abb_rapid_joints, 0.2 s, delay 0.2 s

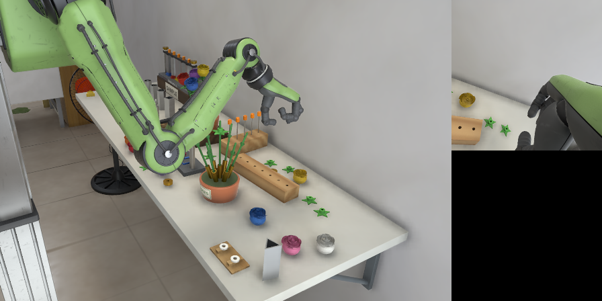R joints 15 16 119 -97 22, 519 -266 1098, 4 -4 -100, 93 -36 6, 13, tips 17 27 106, 17 67 108, 6 43 74, -10 40 66. Torso joints 881. Base. Camera -121 -960 1492, 50 74 -45, 83 -55 2
MoveAbsJ [14.9,16.0,118.9,-96.8,22.0], vmax, fine, tool0;
g_MoveTo 13.2;
Set_thumb [17.5,26.9,106.3];
Set_index [17.4,66.9,107.5];
Set_middle [6.3,43.2,73.9];
Set_ring [-10.1,40.3,65.7];
Set_torso [881.2];
Set_base [0.0,0.0,0.0];

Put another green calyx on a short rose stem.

MoveAbsJ [18.0,14.1,102.6,-84.7,14.1], vmax, fine, tool0;
g_MoveTo 12.8;
Set_thumb [17.5,26.8,106.3];
Set_index [17.1,66.3,107.6];
Set_middle [6.3,43.4,73.2];
Set_ring [-10.1,40.6,65.0];
